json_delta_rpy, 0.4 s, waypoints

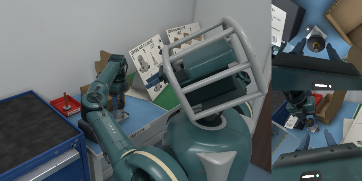R 416 -213 1027, 63 48 -61, 60 -80 -1, 49. L 500 -97 935, 0 0 -100, 42 -91 -1, 71. Base. Camera -176 521 1493, 60 -65 -47, -73 -68 1

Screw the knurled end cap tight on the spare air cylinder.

{"right": {"position": {"x": -0.1, "y": 0.3, "z": -0.3}}, "left": {"position": {"x": -0.8, "y": 0.3, "z": 0.0}, "rotation": {"roll": 0.0, "pitch": 0.0, "yaw": 50.5}}, "base": {"forward": 0.0, "left": -0.1, "turn_left": 0.0}}
